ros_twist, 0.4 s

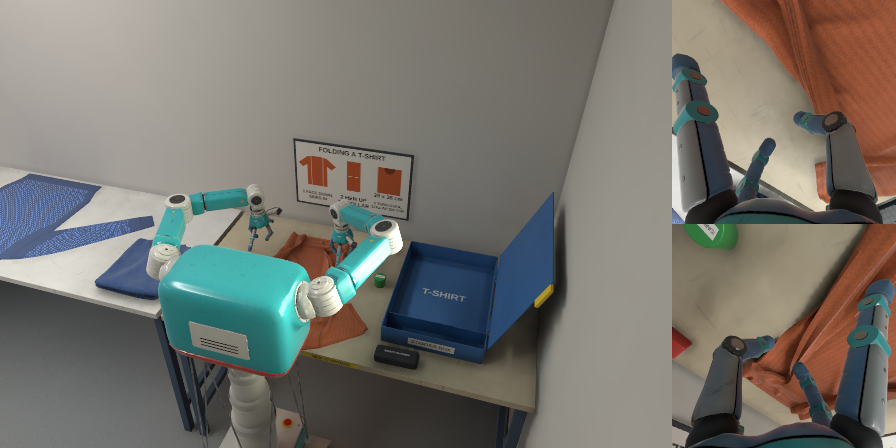R 540 -182 115, 8 0 -100, -6 100 -1, 33, tips 0 -23 123, 95 0 110, 0 23 123, -96 0 109. L 536 169 116, 8 0 -100, -8 -100 -1, 33, tips 0 23 123, 96 0 109, 0 -23 123, -96 0 108. Base. Camera -1082 -687 1456, 78 25 -58, 31 -95 -1

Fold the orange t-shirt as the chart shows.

right_twist: {linear: {x: -0.104, y: -0.085, z: 0.007}, angular: {x: 0.00, y: 0.08, z: 0.13}}
right_gripper: {position: 0.033}
right_thumb: {thumb_x: 0.000, thumb_y: 0.000, thumb_z: 0.000}
right_index: {index_x: 0.000, index_y: 0.000, index_z: 0.000}
right_middle: {middle_x: 0.000, middle_y: 0.000, middle_z: 0.000}
right_ring: {ring_x: 0.000, ring_y: 0.000, ring_z: 0.000}
left_twist: {linear: {x: -0.100, y: 0.092, z: 0.007}, angular: {x: 0.01, y: 0.07, z: -0.14}}
left_gripper: {position: 0.033}
left_thumb: {thumb_x: 0.000, thumb_y: 0.000, thumb_z: 0.000}
left_index: {index_x: 0.000, index_y: 0.000, index_z: 0.000}
left_middle: {middle_x: 0.000, middle_y: 0.000, middle_z: 0.000}
left_ring: {ring_x: 0.000, ring_y: 0.000, ring_z: 0.000}
cmd_vel: {linear: {x: 0.000, y: 0.000}, angular: {z: 0.000}}
